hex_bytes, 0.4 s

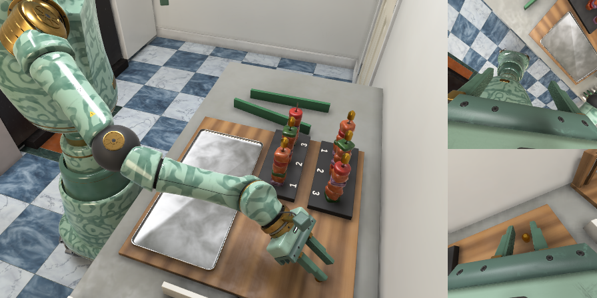R 206 656 333, 70 57 -43, -53 1 -85, 31. L -157 302 904, 0 100 0, 17 0 -98, 110. Base. Camera 1539, 0 69 72, 100 0 0

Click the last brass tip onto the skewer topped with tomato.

6D98028DC800800800B7F800800800800800800000800800800
